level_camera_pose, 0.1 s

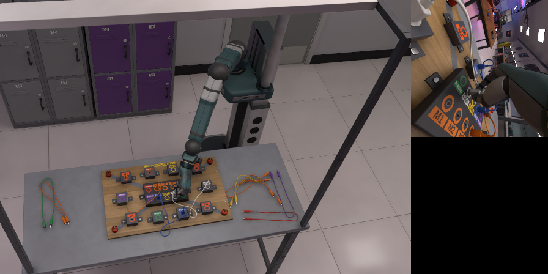R 36 1783 1117, -51 84 -17, 23 -6 -97, 0, tips 14 40 123, 16 58 125, 7 45 62. Base. Camera 1846, 8 77 63, 100 -10 0
R509946529449584483523494403000t500500500i500500500m500500500 B500500500

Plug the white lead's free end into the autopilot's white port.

R510948530450585483523495403000t504517493i503480491
